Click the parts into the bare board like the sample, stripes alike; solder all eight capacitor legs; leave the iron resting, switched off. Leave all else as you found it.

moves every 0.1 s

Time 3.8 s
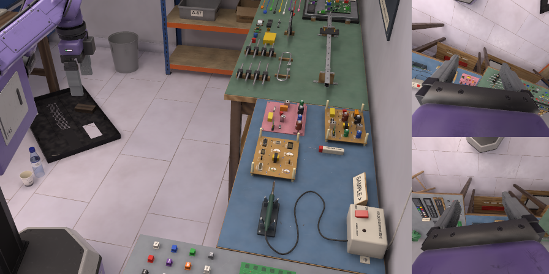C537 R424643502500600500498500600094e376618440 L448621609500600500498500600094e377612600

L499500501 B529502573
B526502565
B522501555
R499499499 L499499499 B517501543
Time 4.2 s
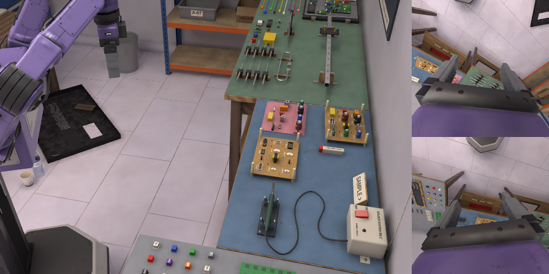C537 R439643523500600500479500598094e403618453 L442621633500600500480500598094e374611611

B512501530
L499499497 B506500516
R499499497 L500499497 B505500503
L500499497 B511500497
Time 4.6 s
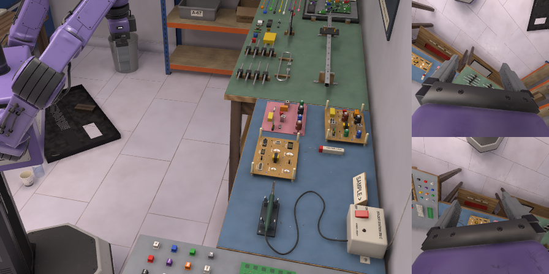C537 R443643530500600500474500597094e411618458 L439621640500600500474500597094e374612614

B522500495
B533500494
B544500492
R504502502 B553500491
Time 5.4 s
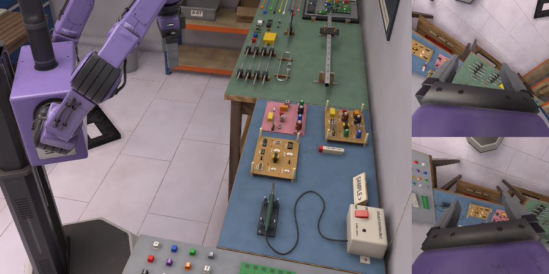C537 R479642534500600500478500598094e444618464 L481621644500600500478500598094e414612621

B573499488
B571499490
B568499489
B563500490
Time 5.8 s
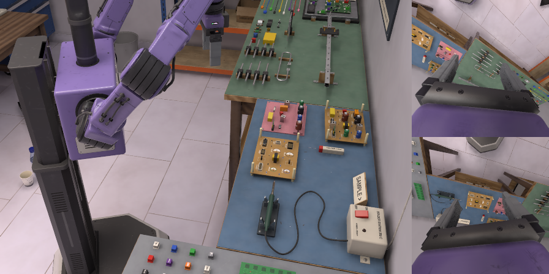C537 R508643536500600500482500598094e470618467 L513621646500600500482500598094e445612625

B556500491
B548500492
B539500492
B529500495
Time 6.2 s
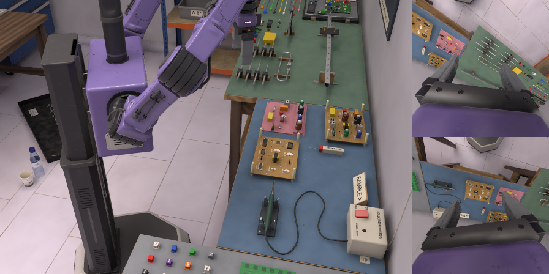C537 R528643538500600500484500599094e488618469 L536621647500600500484500599094e467612628

B518500496
B508500497
B502500493
B500500483
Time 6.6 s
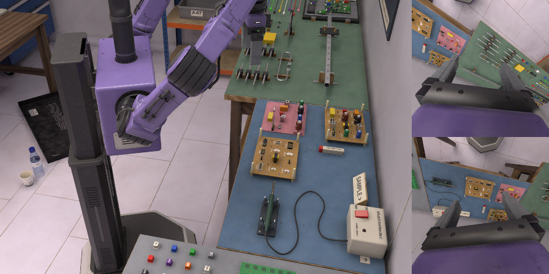C537 R532643537500600500485500599094e492618469 L542621646500600500485500599094e473612628

B501500469
L502500498 B502500455
R502501498 B503500443
R500500498 B503500433
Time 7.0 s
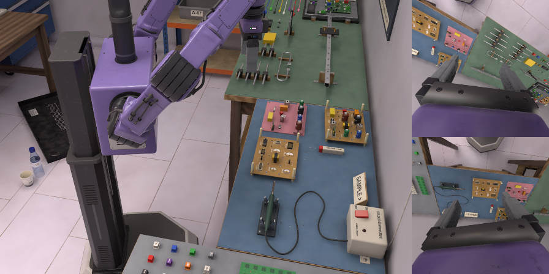C537 R530643525500600500497500600094e482618462 L552621632500600500497500600094e482612622

L500500498 B503500426
R498499499 B503500421
B504500419
R500500499 B504500418
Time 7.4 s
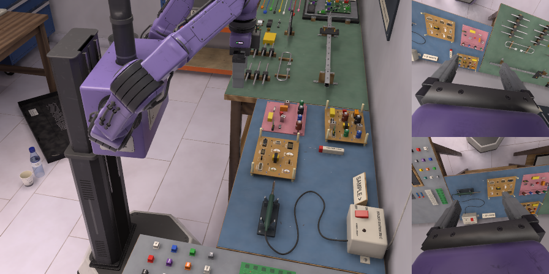C537 R521642503500600500518500598094e462618452 L567621603500600500519500598094e497612609

B504500421
B504500425
B503500432
L499499501 B503500441
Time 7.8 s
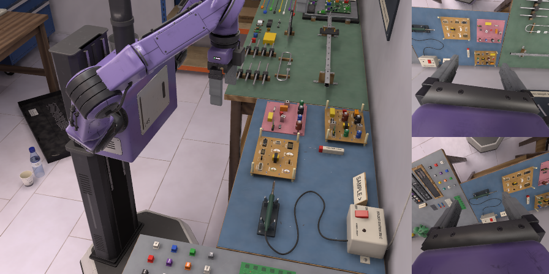C537 R510643484500600500539500592094e440618447 L575621572500600500539500592094e508612593

R500500501 B502500452
B502500465
R501500502 L501500502 B501500478
hold
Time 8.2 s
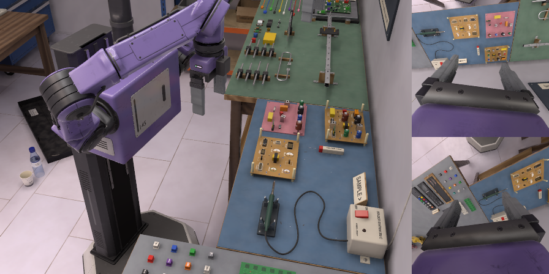C537 R502643475500600500549500587094e429618447 L577621555500600500549500587094e512612584

R501500502 L500500503
hold
hold
hold
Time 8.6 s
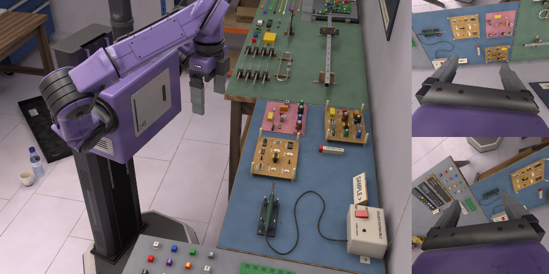C537 R502643476500600500549500587094e429618447 L577621556500600500549500587094e512612584

hold
R500500501
R501501504502501500500
R503503510506502501500
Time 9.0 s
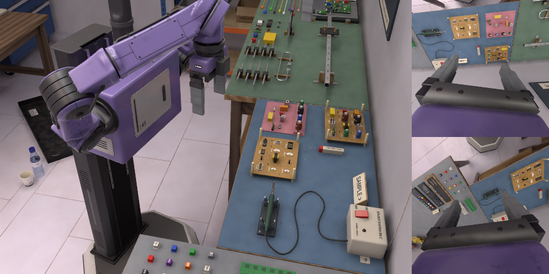C537 R502643476500600500549500587094e429618447 L577621556500600500549500587094e512612584

R506505516510504502500
R509507523515506502500
R512507530519509503500
R516506537523511504500
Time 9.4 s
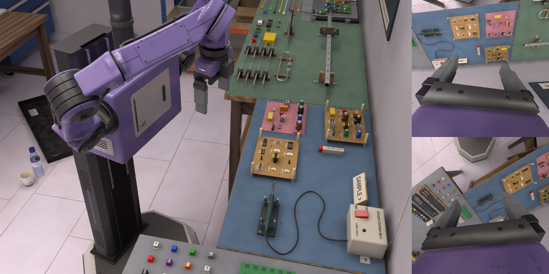C537 R505645483498599516555488583094e432619446 L577621556500600500549500587094e512612584

R520504543527513505500
R525501548531516506500
R531497550534519507500
R537491550537522509500
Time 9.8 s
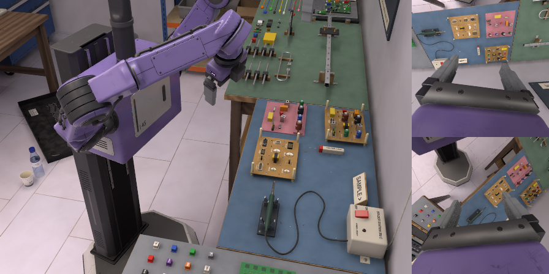C537 R513646499497587549570467563094e439622446 L577621556500600500549500587094e512612584

R545486548540525511500
R553482543541528513500
R563480535542531514500
R572479524543534516500
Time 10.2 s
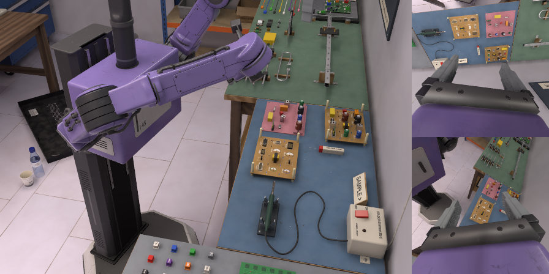C537 R530640514508556583589458519094e447627445 L577621556500600500549500587094e512612584

R580481511544537519500
R586487496543539521500
R591497482542541523500
R591505469541542525500
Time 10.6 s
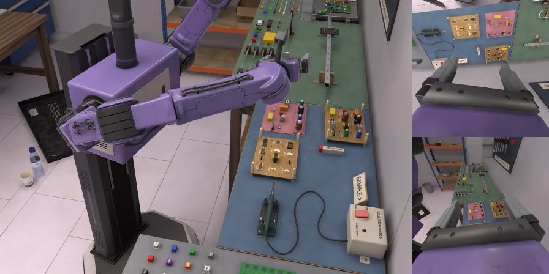C537 R559635515540516590592486462094e456635445 L577621556500600500549500587094e512612584

R587509459541543526500
R580510450540543527500
R571516445539542527500
R562524440538541528500
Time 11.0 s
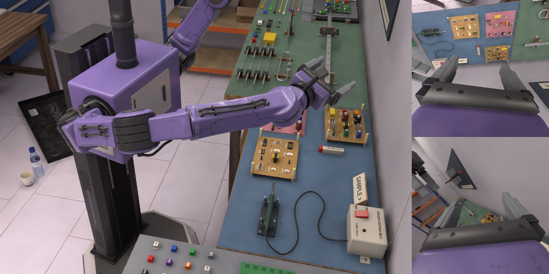C537 R587639500577497563559538429094e463642446 L577621556500600500549500587094e512612584

R551536439537539528500
R541546439536538528500
R530555442534536528500e513521503
R519561447532534527500
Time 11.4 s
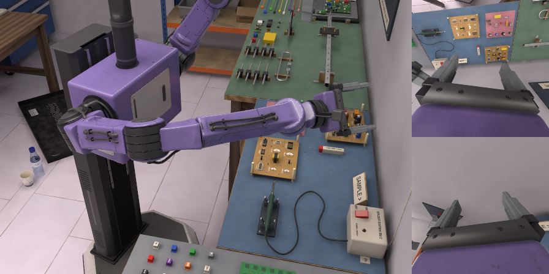C537 R603653479597508524508580440094e468649447 L577621556500600500549500587094e512612584

R509562454529532526500
R501563462527530525500
R495561469524528524500e509512506
R490558476522525523500e509513506
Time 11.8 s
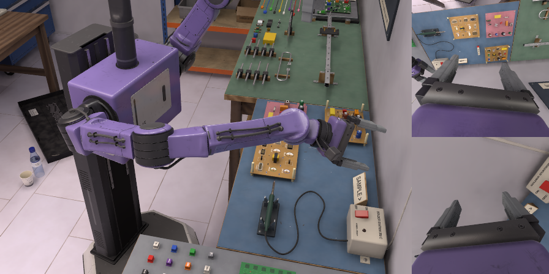C537 R605675465594534495466590475094e471654449 L577621556500600500549500587094e512612584

R486553483519522520500e507512504
R485546488516518518500e506510504
R485538492513515515500e504508503
R487530495511512512500
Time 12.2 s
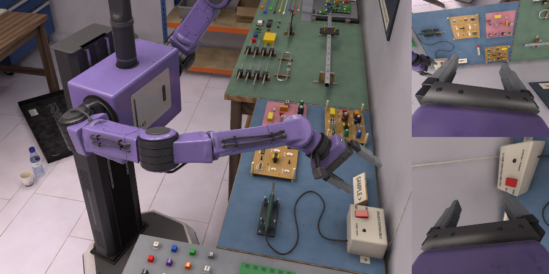C537 R600692460581556484444583504094e473658450 L577621556500600500549500587094e512612584

R489522497508509509500
R493513499505506506500
hold
R499502500
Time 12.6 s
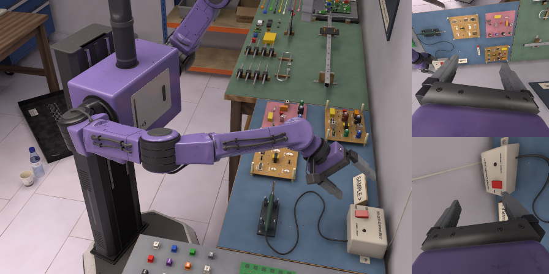C537 R597698459575564482438577515094e474659451 L577621556500600500549500587094e512612584

hold
hold
R504504498500500500460
R510508497500500500460
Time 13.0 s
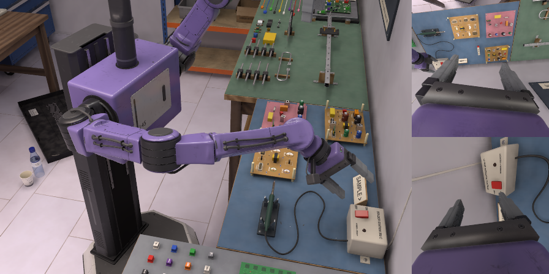C537 R598698459574564482438577515064e474659451 L577621556500600500549500587094e512612584

R520517495500500500460
R528523494500500500460
R528530493500500500460
R524531495
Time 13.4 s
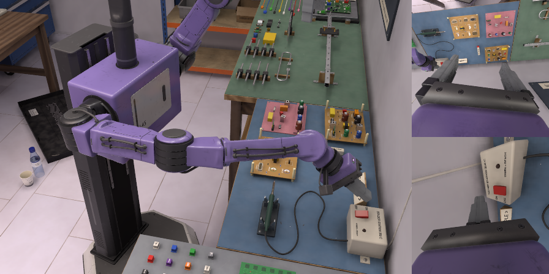C537 R606707457574565482437576516000e481666460 L577621556500600500549500587094e512612584

R514530497
R506527498
R501522499
R500518499
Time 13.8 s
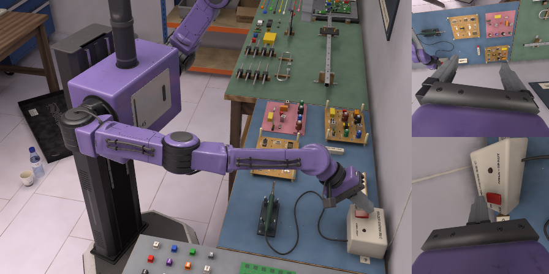C537 R609716456574564482437576515000e484673466 L577621556500600500549500587094e512612584

R500513500
R500510500
R500508501
R499508501
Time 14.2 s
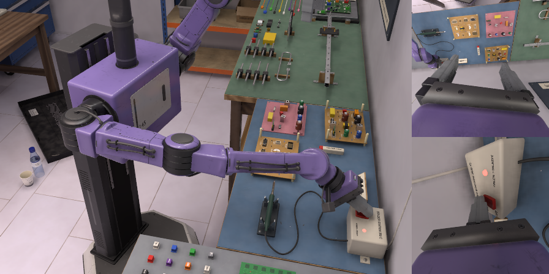C537 R609719456575564482438577515000e484675467 L577621556500600500549500587094e512612584

hold
hold
R500497500
R500491500
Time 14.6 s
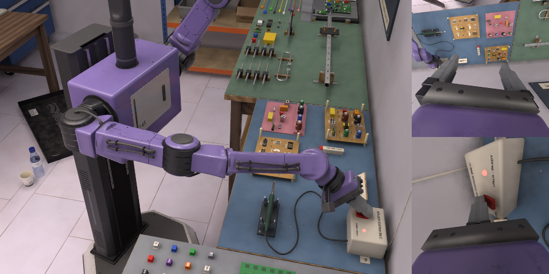C537 R609719456575564482438577515000e484675467 L577621556500600500549500587094e512612584

R500485500
R499482500
R499487501
R499493500
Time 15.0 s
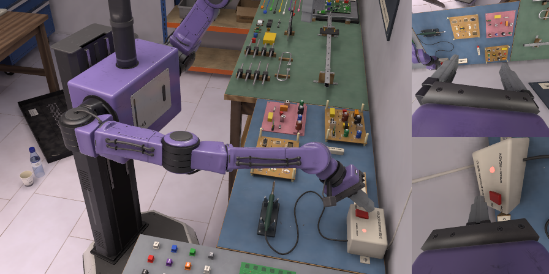C537 R609714456574564482438577515000e484673466 L577621556500600500549500587094e512612584

hold
hold
hold
R500495500 L499505501500502500460
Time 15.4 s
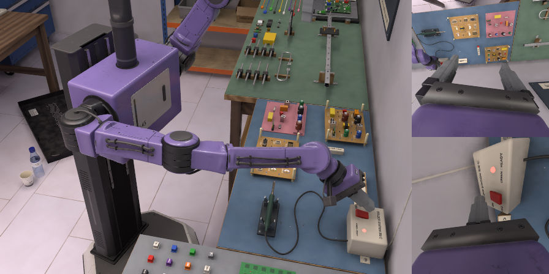C537 R609713456574564482437577515000e484673466 L577621556500600500549500587094e512612584

R499489500 L500512503500505500460
R495481498 L502525507500510500460
R488476495 L503536511500514500464
R475476490 L504548515500519500500
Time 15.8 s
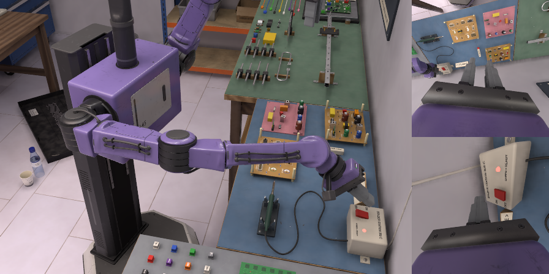C537 R607707455574564482438577515000e483669463 L578630559500600500559500581025e507608585

R463480485 L505556518500522499500
R450488481 L505560518500524499500
R442493478 L505561518500524499500
R437497477 L505561518500525500500
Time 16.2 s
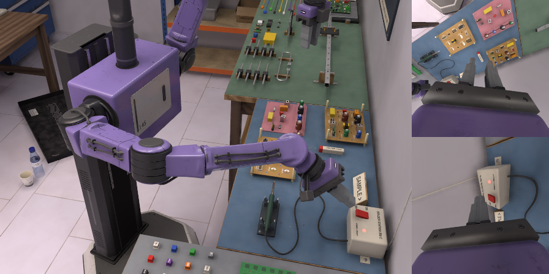C537 R590703449575564482438577515000e469661444 L580651565500600500579500561025e501605590

R436498476 L506561518500525500500
R436498476 L506562519500525500500
R437498476 L505561518500524499500
R437498476 L505561518500524499500
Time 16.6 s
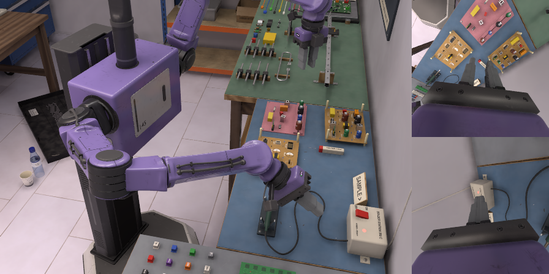C537 R568701441575564482438577515000e449657429 L582673571500600500594500535025e503605597

R437499476 L505561518500524499500e515506515
R437498475 L505561518500524500500
R438498476 L505562519500524500500
R443498478 L505561518500524500500
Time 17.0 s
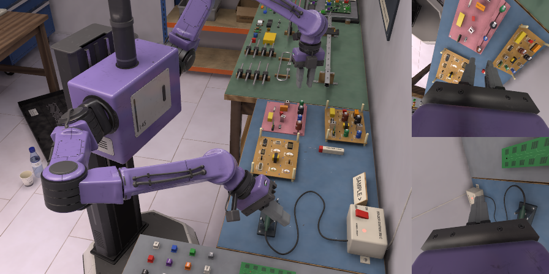C537 R546701432575564482438577515000e427659421 L583694578500600500600501507025e509608603

R449499481 L505561518500524499500
R462499485 L505559517500522499500
R475500490 L505557516500520499500
R487500494 L504550512500515500500
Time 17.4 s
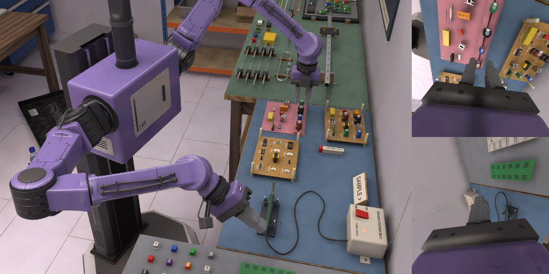C537 R533700428575564482438577515000e411662420 L585715583500600500598500480025e518614608

L503541509500511500500
L502528505
L501517502
R500500500
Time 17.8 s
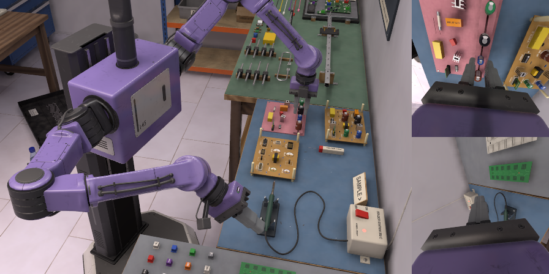C537 R532700427574564482438577515000e409663420 L586725585500600500596500473025e523619610

hold
L500500500
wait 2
L500501499
L500503499500499500500
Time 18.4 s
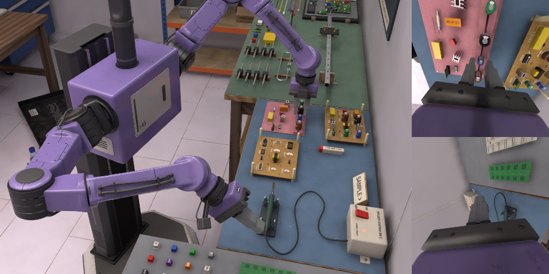C537 R532700427574564482437577515000e409663420 L586725585500600500596500474025e524619609

L500507499500498500500
L500510499
L500512499
L500512499500499500500
